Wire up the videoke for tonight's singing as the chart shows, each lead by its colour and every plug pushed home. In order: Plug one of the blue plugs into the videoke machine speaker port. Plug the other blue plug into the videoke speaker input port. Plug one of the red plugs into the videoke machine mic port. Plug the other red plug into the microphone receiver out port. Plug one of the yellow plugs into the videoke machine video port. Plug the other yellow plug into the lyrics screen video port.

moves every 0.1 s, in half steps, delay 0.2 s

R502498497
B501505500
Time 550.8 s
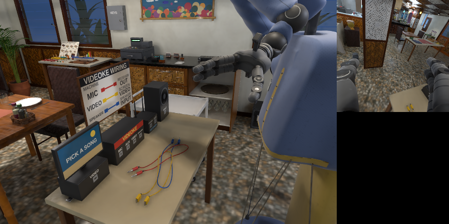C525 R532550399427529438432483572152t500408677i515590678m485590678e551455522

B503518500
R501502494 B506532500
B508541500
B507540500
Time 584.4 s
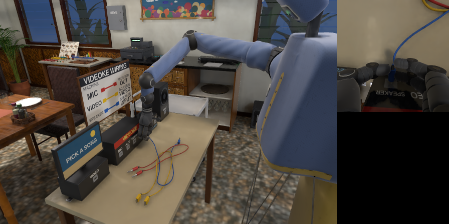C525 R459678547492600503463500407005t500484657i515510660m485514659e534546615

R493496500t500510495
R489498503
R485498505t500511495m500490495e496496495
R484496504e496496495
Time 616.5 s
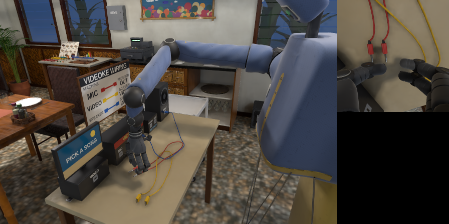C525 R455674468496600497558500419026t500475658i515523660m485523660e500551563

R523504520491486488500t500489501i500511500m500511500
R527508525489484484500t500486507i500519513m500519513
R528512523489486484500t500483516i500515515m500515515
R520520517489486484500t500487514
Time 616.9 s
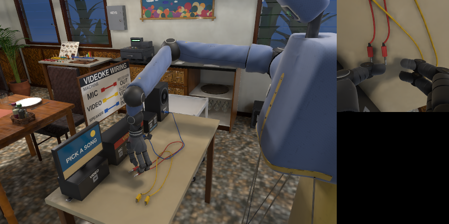C525 R458675471504600492564491424045t500466661i515533664m485533664e502553570

R515526511490486485500t500492509i500505506m500505506
R507526504494492490500t500496504
R504522500t500498500
R511512490t500501499
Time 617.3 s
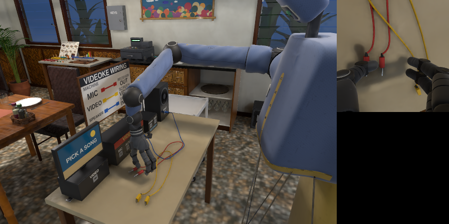C525 R462679474514598486569480431069t500453676i515544676m485544676e504559573

R517502482t500501499e496502495
R522498478
R520496477
R520498477
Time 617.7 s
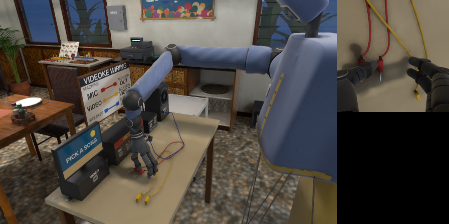C525 R464682472515598485569479431070t500453675i515546677m485546677e503560572

R517498482499498502500
R504498498506492510500
R490496513512486519500
R484494519515482522500
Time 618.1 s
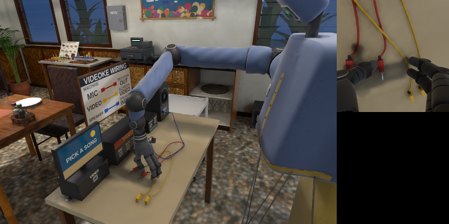C525 R468682468513598486570481432070t500453675i515546677m485546677e503559571

R484494519515482522500
R490496513510488515500
hold
hold
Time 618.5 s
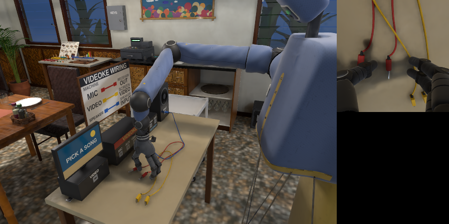C525 R464681473499600496580499440070t500453675i515546677m485546677e502554569

hold
hold
R499498497499498502500t500504495i500496494m500496494
R497500501498496503500t500509489i500488483m500488483
Rt500512484i500489484m500489484
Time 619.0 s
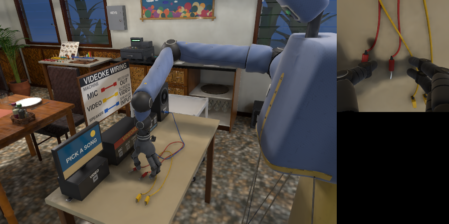C525 R463681473497600496581500441064t500455673i515542674m485542674e502554569

Rt500511488i500490490m500490490
R502496497500498500500i500490497m500490497
R502498497i500494499m500494499
R501506498t500502500i500495500m500495500
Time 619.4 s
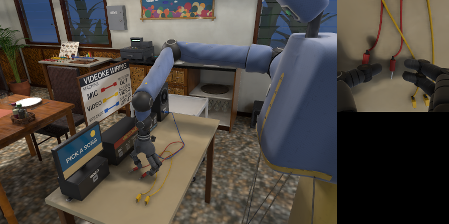C525 R463681474497600496582500442039t500468659i515530660m485530660e503554570

R501514498t500505501i500496500m500496500
R501518498t500503500i500501500m500501500e498512499
R501518498t500505499i500499499m500499499e498510499
R501516498t500502500i500498500m500499500
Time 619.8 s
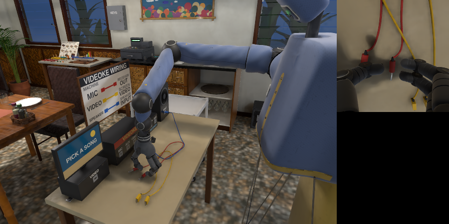C525 R463685474497600496582500443030t500472658i515525660m485525660e502555569

R501516498t500501499i500497499m500497499
R501518498t500505497i500494498m500493498
R502516497t500501500i500499500m500499500
R504510498t500505499i500497499m500497499
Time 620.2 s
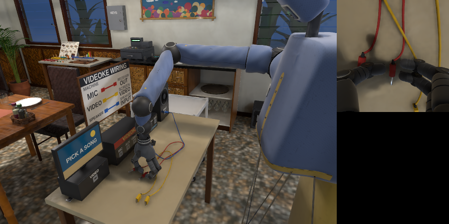C525 R463689474497600496582500443025t500475657i515522659m485522659e502558569

Rt500499502i500503502m500503501
Ri500504503m500502501
R501502498t500497503i500504504
Rt500502502i500500503m500497501
Rt500504501i500498502
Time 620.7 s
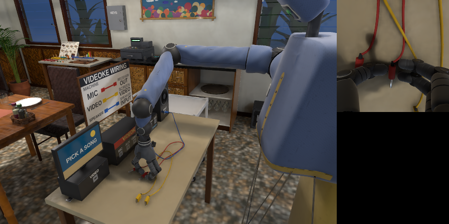C525 R463689473497600496582500443021t500478657i515520658m485522659e502558569

Ri500497502m500496501
Rt500504500m500495500
Rt500503501i500497502
Ri500497501m500495500
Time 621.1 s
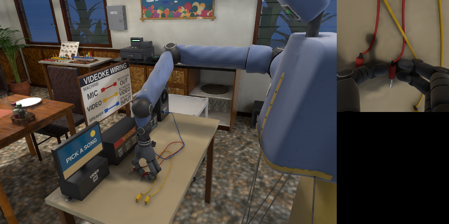C525 R463689473497600496582500443015t500481658i515518659m485518660e502558568

Rt500497500i500496501m500501500
Rt500497500m500501500
Ri500496501
hold
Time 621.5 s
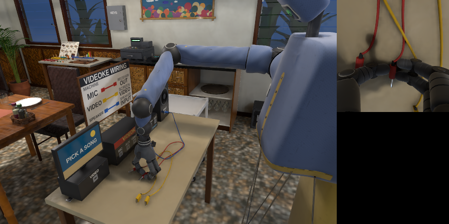C525 R463689473497600496582500443012t500481658i515516659m485516660e502558568

Ri500497501
Ri500497501
Ri500497501
Ri500497501
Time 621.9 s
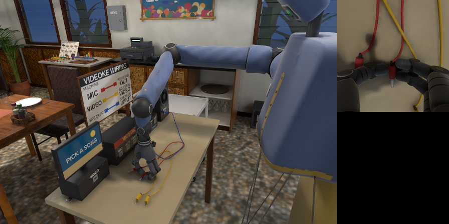C525 R463689473497600496582500443012t500480658i515514659m485517660e502558568

Ri500497501
Ri500497501
Rt500503499i500500501m500498499
Rt500509497i500496498m500493497
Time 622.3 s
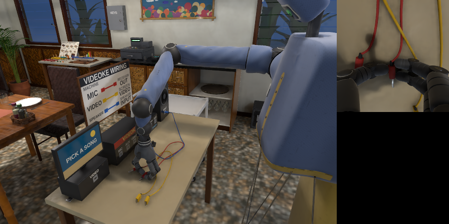C525 R463689473497600496582500443012t500480658i515512659m485517660e502558568

Rt500514494i500491496m500489495
Rt500515492i500489495m500488494
Rm500488494
R502496501t500513493
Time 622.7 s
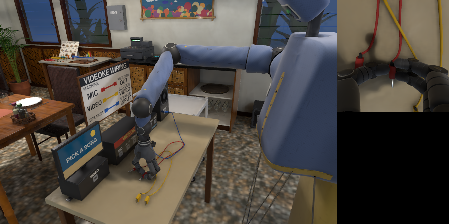C525 R463689473497600496582500443007t500484657i515511658m485515659e502559568

R500486500
R501474498t500513493i500489495m500487494
R502466497
R502460497
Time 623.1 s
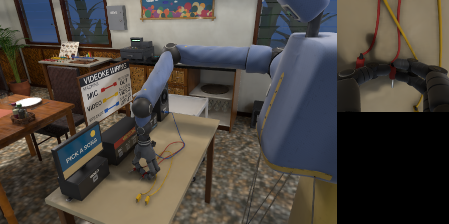C525 R463687474497600496582500443006t500484657i515511659m485515659e502557569

R501460498
R500474500
R501490498
hold
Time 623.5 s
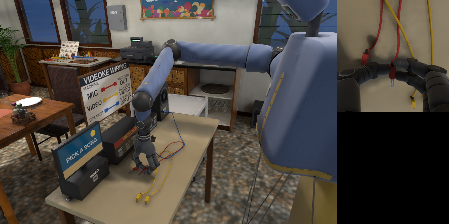C525 R463680474496600496582500443006t500484657i515510659m485515660e503553570

hold
R499484502500514500500e502492504
R496472507499528502500
R491476516494540518500
R490490522489548535500
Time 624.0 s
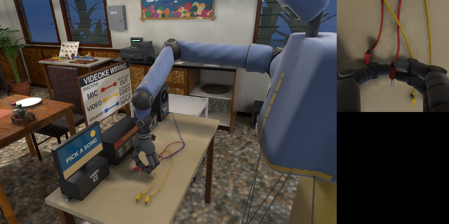C525 R463678474496600496578500437006t500484657i515510659m485515660e503551571

R492500525483548545500
R492504525481548549500e537538571
R490504529476552541500e533544566
R486502531475554527500
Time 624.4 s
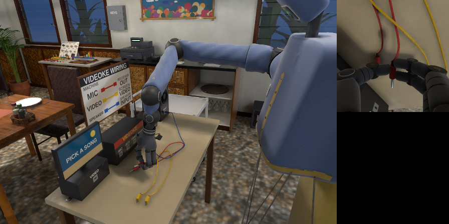C525 R460677479469595492551509414006t500484657i515510659m485515660e510556585

R483498534477556503500
R482502531481556477500
R481496528488550458500e489492484
R482494522495546449500
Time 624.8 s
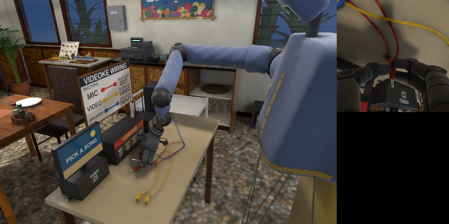C525 R456677486456590493511498401006t500484657i515510659m485515660e514562592

R482492519501548447500e466472443
R478496522502550453500e463448429
R468500523502542473500e474446445
R465506521502530489500e487478471
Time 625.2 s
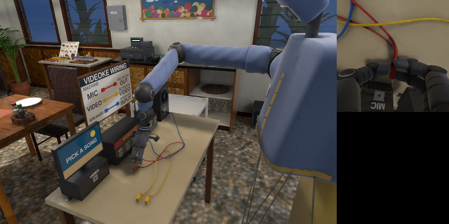C525 R453677492489599499474496404006t500484657i515510659m485515660e508555581

R478504515501516498500e494502487
R493500505e498506496
Re500502500
hold
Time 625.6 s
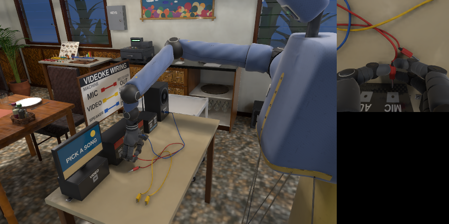C525 R447679496497600501455500410006t500484657i515510659m485515660e506552578

hold
hold
hold
R493496500500502500500
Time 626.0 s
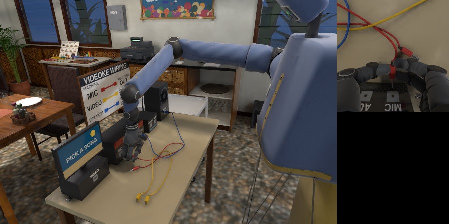C525 R447679495497600501456500410006t500484657i515510659m485515660e506552577

R485496503
R482496503
R482498503
R484496504
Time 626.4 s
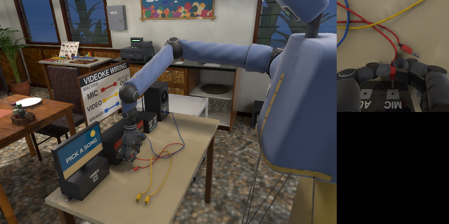C525 R443678496497600501455500411006t500484657i515510659m485515660e506552577

R488496505
R491496504
R491498504
R491498504
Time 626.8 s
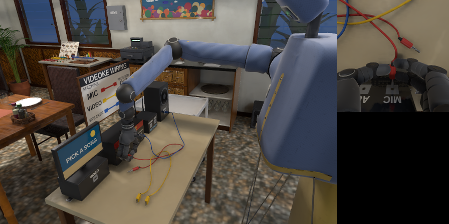C525 R440678498497600501455500411006t500484657i515510659m485515660e506552576

R491498504
hold
hold
R501496498500500500500
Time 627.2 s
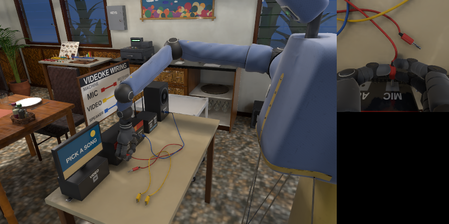C525 R439678498497600501455500411006t500484657i515510659m485515660e505552576

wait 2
Rt500514492i500489494m500486493
R498498499
R492498502
R488498505
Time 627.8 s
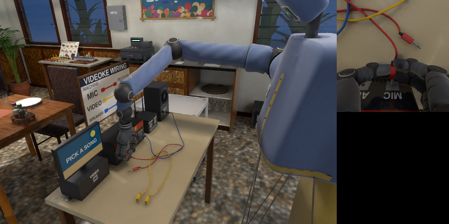C525 R438678499497600501455499411006t500484657i515510659m485515660e505552576

R485496505
R484496507
R488498505
R491498504
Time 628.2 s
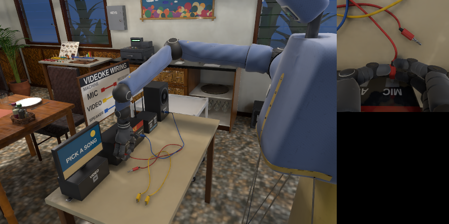C525 R436678500497600501455500411006t500484657i515510659m485515660e505553575

hold
R495498501
hold
hold
hold
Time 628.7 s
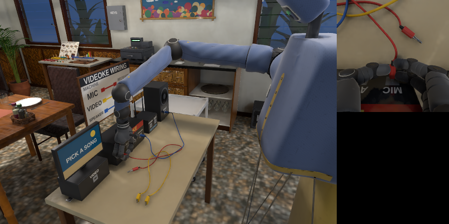C525 R435678500497600501455499411006t500484657i515510659m485515660e505553575

Rt500512494i500491496m500489495
Rt500504498i500499499m500496498
Rt500497501i500507501m500502500
Rt500496501i500509501m500504500
Rt500496501i500508501m500504500
Rt500497501i500505500m500503500
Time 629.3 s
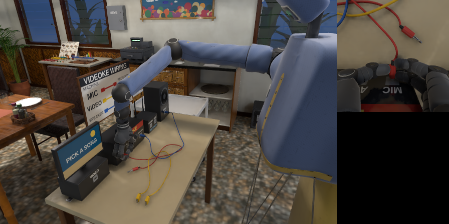C525 R435678500497600501455499411012t500482658i515516660m485517660e505553575

R504496498t500499500i500501500m500503500
hold
R505496496502496501500
R510498494502490504500m500499500
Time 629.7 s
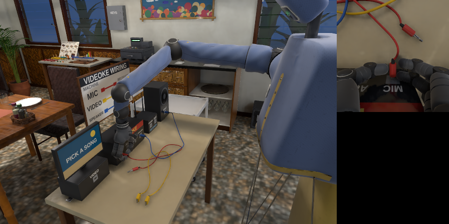C525 R435678500497600501455499411018t500479659i515520660m485520660e505553575

R514498492503488506500e502492504
R516498493503488506500e502490504
R511496493501490505500
hold
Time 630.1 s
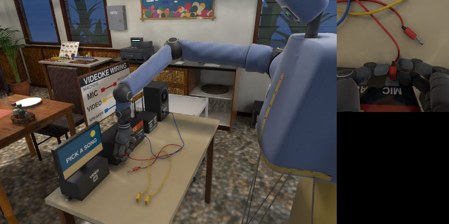C525 R437679499493600502461500408018t500479659i515519660m485520660e505551575

hold
hold
hold
Rt500505500i500495500m500495500
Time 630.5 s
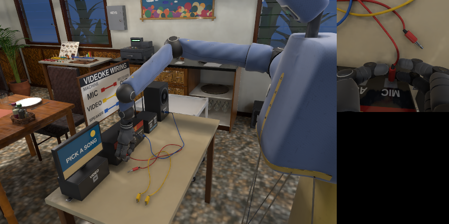C525 R437678499492600502464499407018t500479659i515519660m485519660e506550576

hold
Ri500494500m500495500
Rt500498500i500494499m500495500
Ri500493499m500500499
Rt500503498i500496498m500498499
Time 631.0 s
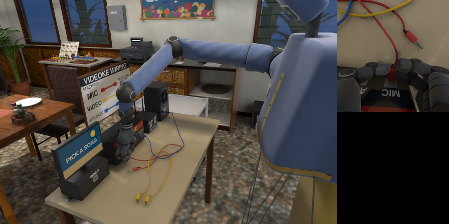C525 R437678499492600502464499407011t500482659i515516661m485515660e506550576

Rt500509496i500493496m500494497
Rt500513494i500491494m500491496
R500498500t500512493i500490494m500490495
R496498500t500512494
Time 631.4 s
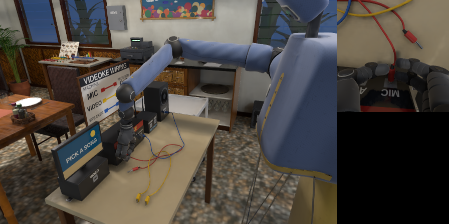C525 R437678499492600502464499407008t500483658i515514660m485514660e506550576

R492498502t500511494
R488496505
R484496507t500511494
R484498507i500491496
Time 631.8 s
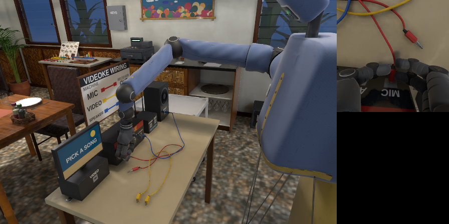C525 R437679499492600502465499406006t500484658i515512659m485514659e506551576

R487498506
R488496505
hold
hold
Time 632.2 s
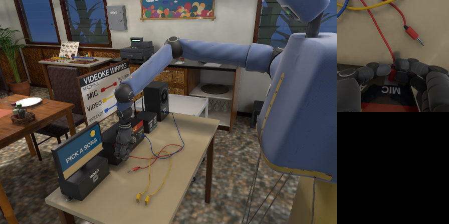C525 R435678500492600502465499406006t500485658i515512659m485514659e505551575

hold
R497498501
R498498499
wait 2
R500498500i500492496m500490496
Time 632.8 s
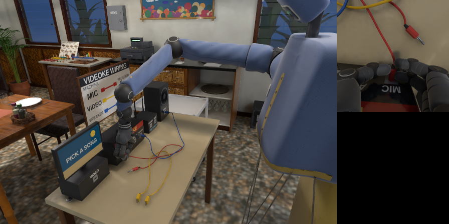C525 R435678500492600502465499406006t500485658i515512659m485514659e505551576

Rt500505497i500498498m500496498
Rt500496500i500506500m500504500
Rt500491501i500511500m500509500
Rt500491502i500510501m500509501
R501496498t500494501i500508501
Ri500503500m500502500
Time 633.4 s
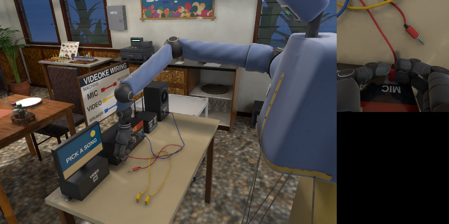C525 R435679500492600502464499407021t500477659i515521660m485521660e505551576

Rt500500499
Ri500499500
R504494498i500499500
R505486496
